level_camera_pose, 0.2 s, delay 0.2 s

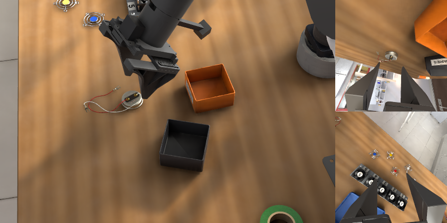R -102 623 912, -62 75 -23, -73 -44 53, 75. L -64 704 599, -54 78 -31, 51 2 -86, 56. Camera 752, -2 80 60, 100 2 0
R475656478438575477427456553075 L484676400446578469551502414056

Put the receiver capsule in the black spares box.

L481680399446578469551501414048
